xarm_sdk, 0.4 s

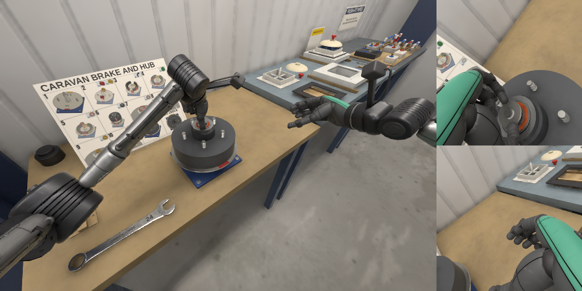R 560 -220 208, 31 75 -58, 92 -39 -1, 75, tips 15 2 125, 21 91 125, 4 92 126, -12 92 122, -28 93 108. L 589 50 168, 6 -3 -100, -99 -14 -6, 18, tips 17 -24 107, 17 -69 108, 6 -44 63, -10 -43 57, -22 -42 51. Base. Head 0 36. Camera 149 0 484, 72 0 -69, 0 -100 0
right.set_servo_cartesian([560.0, -220.4, 208.1, -179.0, -54.6, 66.3])
right.set_gripper_position(660)
right.move_thumb(15.1, 2.1, 124.8)
right.move_index(21.2, 91.3, 125.4)
right.move_middle(4.3, 91.9, 125.6)
right.move_ring(-12.3, 92.2, 121.7)
right.move_little(-27.8, 93.1, 107.8)
left.set_servo_cartesian([588.7, 50.2, 168.0, -176.8, -1.9, -82.1])
left.set_gripper_position(158)
left.move_thumb(17.3, -23.6, 106.6)
left.move_index(17.3, -68.6, 108.1)
left.move_middle(6.0, -44.4, 63.1)
left.move_ring(-10.5, -42.7, 56.8)
left.move_little(-21.9, -42.0, 51.5)
base.move(0.0, 0.0, 0.0)
head.move(-0.1, 35.5)

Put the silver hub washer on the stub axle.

right.set_servo_cartesian([560.2, -220.2, 208.0, -179.0, -54.6, 66.3])
right.move_thumb(15.2, 2.2, 124.8)
right.move_index(21.5, 91.8, 125.4)
right.move_middle(4.3, 91.8, 125.6)
right.move_ring(-12.4, 92.6, 121.7)
right.move_little(-27.9, 93.2, 108.1)
left.set_servo_cartesian([589.0, 50.0, 157.8, -176.8, -1.9, -82.1])
left.set_gripper_position(26)
left.move_thumb(15.9, -27.1, 105.2)
left.move_index(18.4, -61.1, 105.1)
left.move_middle(6.0, -45.4, 62.1)
left.move_ring(-10.6, -43.3, 56.2)
left.move_little(-21.7, -42.0, 50.9)
